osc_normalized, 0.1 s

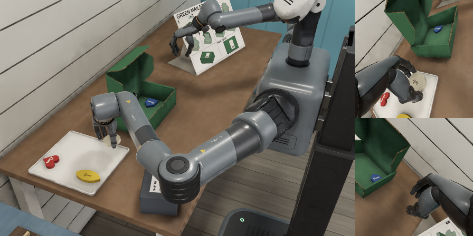R 541 -301 955, 5 2 -100, 98 18 6, 31, tips 17 23 123, 26 70 124, 6 71 125, -15 71 121. L 580 225 868, -7 1 -100, -74 67 6, 51, tips 17 -12 123, 27 -81 125, 6 -79 125, -15 -74 121. Base. Camera -11 1026 1682, 32 -74 -60, -92 -40 1

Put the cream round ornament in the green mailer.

[0.000, 0.000, 0.000, 0.000, 0.000, 0.000, 0.34, 0.000, 0.000, 0.000, 0.000, 0.000, 0.000, 0.000, 0.000, 0.000, 0.000, 0.000, 0.000, -0.095, -0.106, 0.045, -0.010, 0.036, -0.073, 0.25, 0.000, 0.000, 0.000, 0.000, 0.000, 0.000, 0.000, 0.000, 0.000, 0.000, 0.000, 0.000, 0.000, 0.000, 0.000]
